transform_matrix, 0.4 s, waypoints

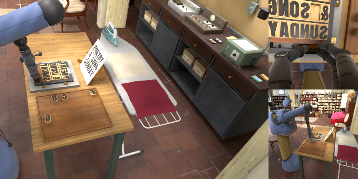R 508 101 921, 24 -8 -97, 2 -100 8, 31, tips 0 -29 176, 15 26 177, -15 23 177. Base. Camera 507 -1172 1917, 40 65 -64, 91 -37 18
matrix: 0.970 0.017 0.241 0.508 0.037 -0.996 -0.078 0.101 0.239 0.084 -0.967 0.921; gripper: 0.031; thumb: 0.000 -0.029 0.176; index: 0.015 0.026 0.177; middle: -0.015 0.023 0.177
base: 0.000 0.000 0.000

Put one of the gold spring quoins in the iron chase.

matrix: 0.990 0.017 0.142 0.507 0.016 -1.000 0.011 0.097 0.142 -0.009 -0.990 0.919; gripper: 0.015; thumb: 0.000 -0.022 0.174; index: 0.015 0.019 0.175; middle: -0.015 0.020 0.176
base: 0.000 0.000 0.001
